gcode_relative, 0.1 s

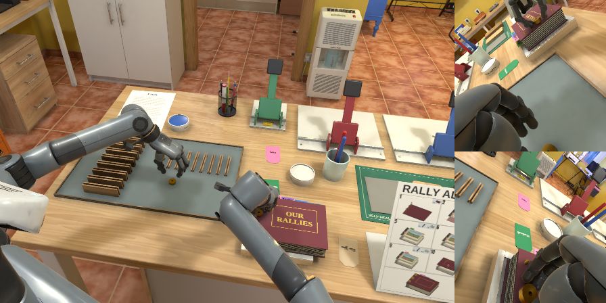R 616 -102 92, -2 -1 -100, 100 0 -2, 30, tips 17 24 123, 26 70 124, 6 70 125, -13 40 66. L 639 227 69, 0 2 -100, -41 91 2, 36, tips 16 -21 124, 26 -73 125, 6 -73 125, -13 -40 66. Base. Camera 12 -329 870, 66 37 -65, 50 -86 3

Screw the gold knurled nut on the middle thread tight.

T1 G91 G1 X-0.4 Y-0.4 Z0.3 A0.0 B0.1 C11.1 S30.1
T2 G91 G1 X0.0 Y0.0 Z0.0 A0.0 B0.0 C0.0 S35.8
